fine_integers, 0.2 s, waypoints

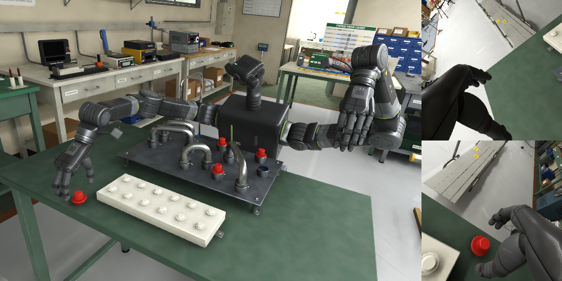R 786 -299 903, 0 0 -100, 100 0 0, 74, tips 15 2 124, 24 91 126, 6 92 125, -10 40 66, -22 39 60. L 473 356 1134, 0 0 -100, -100 0 0, 96, tips 15 12 123, 21 -106 124, 4 -106 125, -13 -107 122, -28 -104 102. Base. Camera 1239 324 1411, -82 -37 -43, -44 89 8
78571,-29851,90298,-22206,-22174,-11,7428,1481,188,12430,2383,9081,12572,648,9150,12502,-1026,4022,6565,-2168,3864,5959,47310,35559,113428,22194,-22193,11,9600,1506,1200,12308,2109,-10565,12424,398,-10620,12530,-1254,-10690,12154,-2813,-10437,10222,0,0,0

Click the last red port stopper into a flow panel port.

78645,-29608,88799,-22202,-22174,-16,5702,1481,1388,12430,2383,8081,12572,648,8051,12502,-1030,4011,6561,-2091,3880,5958,47296,35593,113424,22212,-22205,-25,9600,1506,1200,12308,2109,-10565,12424,398,-10620,12530,-1254,-10690,12154,-2813,-10437,10222,-10,10,-1
